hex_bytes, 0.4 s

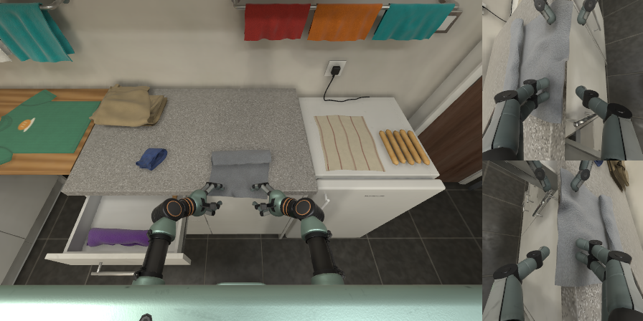R 56 758 342, -61 62 49, 0 -63 78, 39, tips 0 -29 145, 12 28 146, -12 28 146. L -85 759 345, 55 65 53, 0 63 -78, 40, tips 0 29 145, 12 -28 147, -12 -28 146. Base. Head 0 56. Camera 912, 0 83 56, 100 0 0

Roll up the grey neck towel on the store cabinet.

800800800800800800B0B800800800800800800800800800800800800800800800AF8800800800800800800800800800800800800800800
